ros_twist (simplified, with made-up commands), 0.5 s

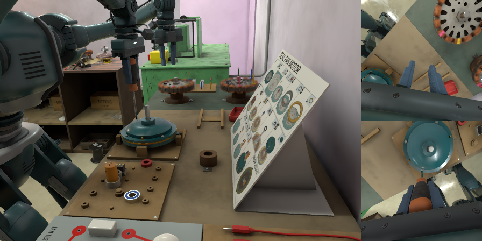R 333 106 189, 0 -1 -100, -26 -96 0, 29. L 405 343 196, 0 0 -100, 82 57 0, 30. Base. Camera 616 -747 386, -15 92 -36, 99 14 -5

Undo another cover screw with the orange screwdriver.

right_twist: {linear: {x: 0.000, y: -0.001, z: -0.012}, angular: {x: 0.00, y: 0.00, z: -0.25}}
right_gripper: {position: 0.001}
left_twist: {linear: {x: 0.000, y: 0.000, z: 0.000}, angular: {x: 0.00, y: 0.00, z: 0.00}}
left_gripper: {position: 0.030}
cmd_vel: {linear: {x: 0.000, y: 0.000}, angular: {z: 0.000}}
